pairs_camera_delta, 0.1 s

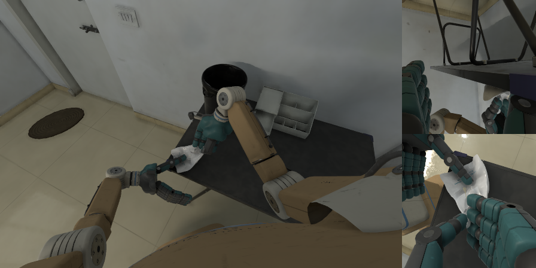R 18 55 762, -31 65 69, 9 -70 71, 0, tips 0 -13 181, 43 7 184, 14 7 184, -14 7 184, -43 6 184. L -80 193 769, 95 7 29, -10 -84 54, 156, tips 0 98 180, 43 -93 184, 14 -93 184, -14 -93 184, -43 -93 184. Camera 1488, 0 -59 -81

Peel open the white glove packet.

R: position x=+3 y=-4 z=-4 rotation rx=-0.2 ry=+0.0 rz=+0.0 thumb thumb_x=+0 thumb_y=+29 thumb_z=-15 index index_x=+0 index_y=-12 index_z=-5 middle middle_x=+0 middle_y=-12 middle_z=-6 ring ring_x=+0 ring_y=-12 ring_z=-6 little little_x=+0 little_y=-12 little_z=-5 | L: position x=-2 y=+14 z=+8 rotation rx=-7.9 ry=-0.7 rz=-0.1 thumb thumb_x=+0 thumb_y=-4 thumb_z=+2 index index_x=+0 index_y=+0 index_z=+0 middle middle_x=+0 middle_y=+0 middle_z=+0 ring ring_x=+0 ring_y=+0 ring_z=+0 little little_x=+0 little_y=+0 little_z=+0
